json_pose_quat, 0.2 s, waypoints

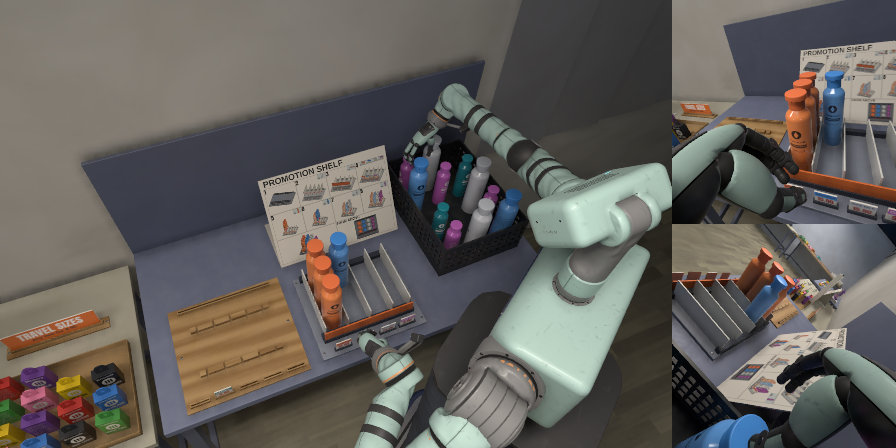R 519 -457 267, 0 1 -100, 45 89 1, 55, tips 13 6 105, 20 73 106, 6 73 105. L 290 106 226, 8 -57 -82, -99 -16 1, 13, tips 13 -27 104, 20 -52 106, 6 -52 105. Base. Camera 48 576 1348, 38 -49 -79, -80 -60 -1
{"right": {"position": [0.519, -0.457, 0.267], "rotation": [0.002, -0.232, -0.973, -0.004], "gripper": 0.055, "thumb": [0.013, 0.006, 0.105], "index": [0.020, 0.073, 0.106], "middle": [0.006, 0.073, 0.105]}, "left": {"position": [0.290, 0.106, 0.226], "rotation": [0.200, 0.726, -0.617, 0.228], "gripper": 0.013, "thumb": [0.013, -0.027, 0.104], "index": [0.020, -0.052, 0.106], "middle": [0.006, -0.052, 0.105]}, "base": [0.000, 0.000, 0.000]}

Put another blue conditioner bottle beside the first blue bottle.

{"right": {"position": [0.519, -0.477, 0.267], "rotation": [-0.001, -0.265, -0.964, -0.003], "gripper": 0.054}, "left": {"gripper": 0.012}}
